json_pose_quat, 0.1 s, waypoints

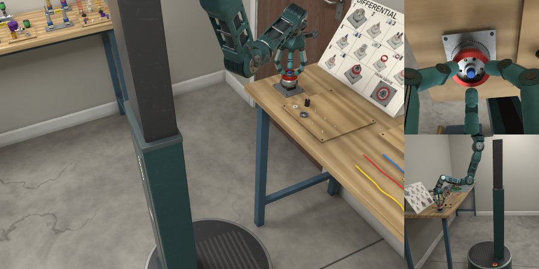R 452 224 80, -1 -1 -100, -53 -85 1, 38, tips 0 -27 152, 24 14 153, -24 14 152. Base. Camera -255 -895 830, 23 75 -63, 94 -35 -6
{"arm": {"position": [0.452, 0.224, 0.080], "rotation": [0.004, 0.961, -0.276, -0.003], "gripper": 0.038, "thumb": [0.000, -0.027, 0.152], "index": [0.024, 0.014, 0.153], "middle": [-0.024, 0.014, 0.152]}, "base": [0.000, 0.000, 0.000]}

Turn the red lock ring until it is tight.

{"arm": {"position": [0.455, 0.224, 0.083], "rotation": [0.001, 1.000, -0.013, -0.001]}}
